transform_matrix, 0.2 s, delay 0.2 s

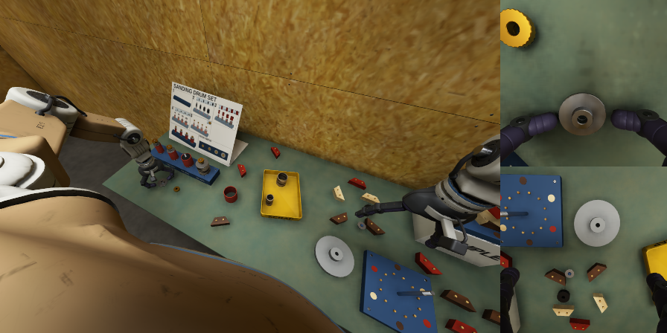R 356 -201 262, 0 0 -100, 0 100 0, 126, tips 0 -74 146, 0 74 147. L 265 599 0, 0 0 -100, -87 49 0, 48, tips 0 33 130, 0 -32 131. Base. Head 28 51. Camera 83 38 658, 55 29 -78, 47 -88 0
right matrix: -1.000 0.000 -0.002 0.356 0.000 1.000 0.000 -0.201 0.002 0.000 -1.000 0.262; gripper: 0.126; thumb: 0.000 -0.074 0.146; index: 0.000 0.074 0.147
left matrix: -0.490 -0.872 -0.004 0.265 -0.872 0.490 0.000 0.599 0.002 0.003 -1.000 0.000; gripper: 0.048; thumb: 0.000 0.033 0.130; index: 0.000 -0.032 0.131
base: 0.000 0.000 0.000
head: 0.488 0.898

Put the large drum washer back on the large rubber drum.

right matrix: -1.000 0.000 -0.002 0.356 0.000 1.000 0.001 -0.201 0.002 0.001 -1.000 0.262
left matrix: -0.490 -0.872 -0.002 0.265 -0.872 0.490 0.001 0.599 0.000 0.002 -1.000 -0.003; gripper: 0.041; thumb: 0.000 0.028 0.130; index: 0.000 -0.027 0.131
